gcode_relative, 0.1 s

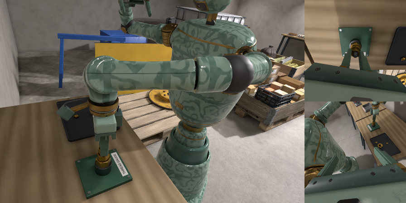R 300 -239 389, 13 77 -62, 98 -20 -4, 110. L 624 204 99, 0 1 -100, -27 -96 -1, 23. Camera 763 568 476, -53 -69 -50, -83 55 13

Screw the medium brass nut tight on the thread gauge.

T2 G91 G1 X0.4 Y-0.2 Z-0.1 A0.1 B0.4 C-11.9 S15.4
